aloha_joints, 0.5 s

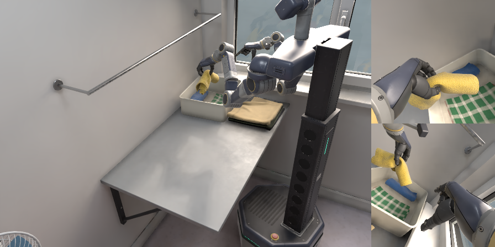R joints 29 32 3 109 46 -94 -32, 521 -279 1061, 38 18 -91, 82 38 42, 70, tips 15 -12 123, 15 104 124, 6 43 74, -10 40 66, -22 39 60. L joints -22 53 -16 75 -20 -92 52, 617 -19 1029, 19 -8 -98, -92 -35 -15, 32, tips 15 -23 125, 20 -70 125, 4 -71 125, -12 -66 122, -28 -67 109. Torso joints 602. Base. Camera -543 1229 1808, 62 -55 -56, -70 -71 -7
[-0.387, 0.917, -0.275, 1.307, -0.349, -1.610, 0.899, 0.34, 0.015, -0.023, 0.125, 0.020, -0.070, 0.125, 0.004, -0.071, 0.125, -0.012, -0.066, 0.122, -0.028, -0.067, 0.109, 0.502, 0.561, 0.044, 1.897, 0.805, -1.632, -0.564, 0.73, 0.015, -0.012, 0.123, 0.015, 0.104, 0.124, 0.006, 0.043, 0.074, -0.010, 0.040, 0.066, -0.022, 0.039, 0.060, 0.602, 0.000, 0.000, 0.000]

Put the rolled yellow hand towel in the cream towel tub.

[-0.487, 1.063, -0.264, 0.942, -0.339, -1.457, 1.024, 0.33, 0.015, -0.024, 0.125, 0.020, -0.070, 0.125, 0.004, -0.072, 0.125, -0.012, -0.066, 0.122, -0.028, -0.067, 0.109, 0.501, 0.560, 0.044, 1.899, 0.805, -1.633, -0.563, 0.73, 0.015, -0.012, 0.123, 0.015, 0.106, 0.124, 0.006, 0.043, 0.074, -0.010, 0.040, 0.066, -0.021, 0.039, 0.060, 0.602, 0.000, 0.000, 0.000]
